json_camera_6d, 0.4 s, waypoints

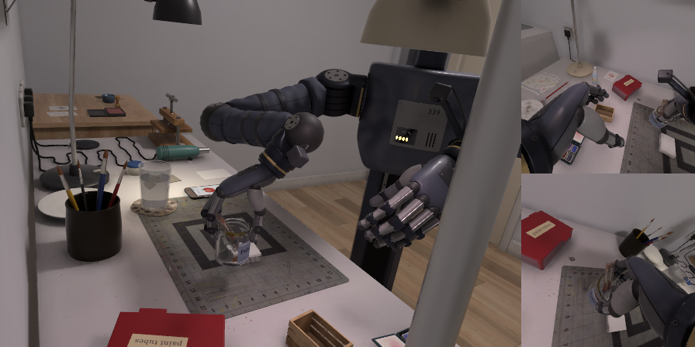R -48 111 693, -10 97 22, -99 -9 -5, 55, tips 15 12 125, 21 81 126, 4 84 126, -13 77 121, -27 79 109. L 174 60 583, -70 53 48, 38 -30 88, 88, tips 15 5 124, 21 -98 125, 4 -98 125, -12 -99 122, -28 -99 105. Camera 454, 11 -93 -35
{"right": {"position": [-0.048, 0.111, 0.693], "rotation": [0.032, 0.224, -0.974, -0.994, -0.095, -0.054], "gripper": 0.055, "thumb": [0.015, 0.012, 0.125], "index": [0.021, 0.081, 0.126], "middle": [0.004, 0.084, 0.126], "ring": [-0.013, 0.077, 0.121], "little": [-0.027, 0.079, 0.109]}, "left": {"position": [0.174, 0.060, 0.583], "rotation": [-0.603, -0.798, -0.006, 0.383, -0.296, 0.875], "gripper": 0.088, "thumb": [0.015, 0.005, 0.124], "index": [0.021, -0.098, 0.125], "middle": [0.004, -0.098, 0.125], "ring": [-0.012, -0.099, 0.122], "little": [-0.028, -0.099, 0.105]}}

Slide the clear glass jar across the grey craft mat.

{"right": {"position": [-0.019, 0.158, 0.680], "rotation": [-0.007, 0.220, -0.975, -0.995, -0.102, -0.016], "gripper": 0.040, "thumb": [0.015, 0.033, 0.121], "index": [0.020, 0.070, 0.124], "middle": [0.004, 0.075, 0.124], "ring": [-0.013, 0.074, 0.121], "little": [-0.027, 0.078, 0.109]}, "left": {"position": [0.142, 0.073, 0.581], "rotation": [-0.478, -0.876, -0.056, 0.403, -0.276, 0.872], "gripper": 0.088, "thumb": [0.015, 0.005, 0.124], "index": [0.021, -0.098, 0.125], "middle": [0.004, -0.098, 0.125], "ring": [-0.012, -0.099, 0.122], "little": [-0.028, -0.100, 0.105]}}
